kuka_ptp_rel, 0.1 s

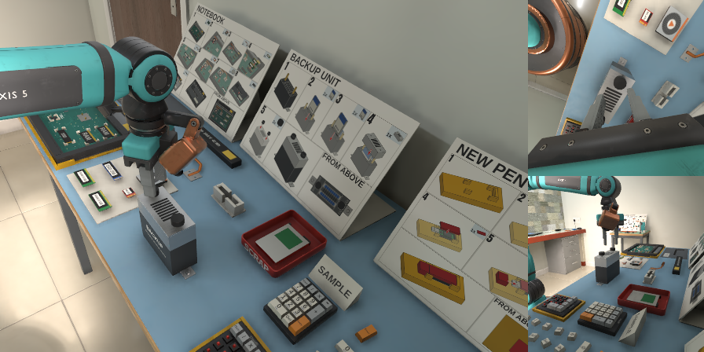R joints 13 -5 105 0 80 58, 593 -124 160, -1 0 -100, 95 32 0, 39. Camera 186 -557 651, 70 35 -63, 50 -86 8

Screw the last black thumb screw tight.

PTP_REL {A1 0.73, A2 -0.01, A3 0.03, A4 -0.11, A5 0.02, A6 -11.66}
